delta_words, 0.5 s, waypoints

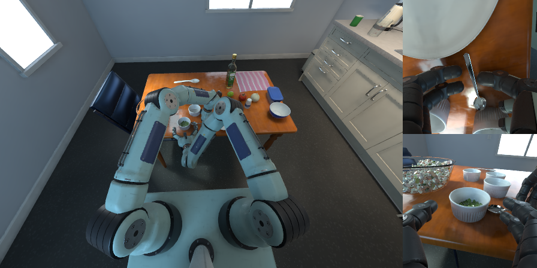R -115 780 586, -18 21 96, 98 0 19, 121, tips 0 -72 177, 15 71 178, -15 71 178. L 17 817 659, -14 98 14, -19 11 -97, 22, tips 0 23 158, 15 -22 160, -15 -21 160. Camera 1575, 0 82 57, 100 0 0

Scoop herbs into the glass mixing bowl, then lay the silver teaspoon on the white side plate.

R right 0 tipaway 0 open 1t500500500i500500500m500500500 L up 5 tipnear 1 ccw 1 close 2t500499500i500501500m500501500
